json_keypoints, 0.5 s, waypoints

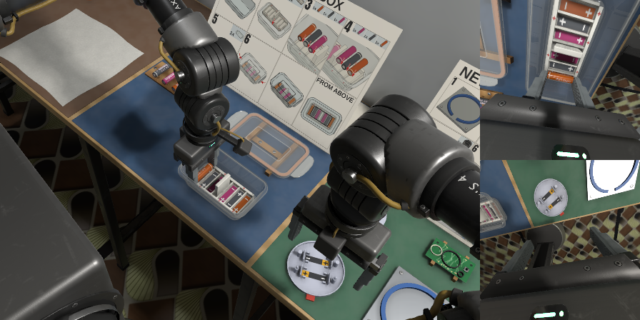R 429 -234 181, 0 0 -100, 15 -99 0, 110. L 451 86 30, 4 0 -100, -99 -16 -4, 49. Camera 90 -334 825, 44 39 -81, 74 -66 9
{"right": {"points": [428.8, -234.0, 301.3, 419.2, -170.0, 181.1, 438.3, -298.6, 181.4]}, "left": {"points": [446.3, 85.4, 150.2, 417.2, 80.6, 28.9, 485.4, 91.4, 31.7]}}

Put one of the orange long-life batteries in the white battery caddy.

{"right": {"points": [428.8, -233.7, 301.3, 419.2, -169.8, 181.1, 438.3, -298.4, 181.4]}, "left": {"points": [452.0, 86.6, 148.0, 422.6, 81.9, 28.0, 481.1, 91.1, 28.0]}}
